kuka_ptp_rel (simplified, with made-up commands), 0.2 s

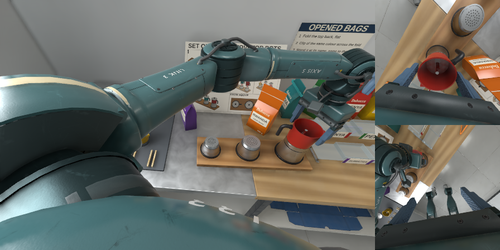R joints 121 17 -99 77 -62 97 -121, 477 -54 376, 0 0 -100, 0 -100 0, 110. L joints 87 5 -90 49 -92 87 -160, 591 37 150, 1 -1 -100, 41 91 0, 91. Torso joints 390. Base. Head 45 47. Camera 86 56 537, 48 48 -73, 71 -71 0

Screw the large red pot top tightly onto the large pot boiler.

R: PTP_REL {A1 0.02, A2 0.03, A3 0.01, A4 0.07, A5 0.00, A6 -0.01, A7 0.03}
L: PTP_REL {A1 0.97, A2 -0.27, A3 0.39, A4 -0.54, A5 0.52, A6 1.18, A7 1.47}
L: GRIP(95.7)
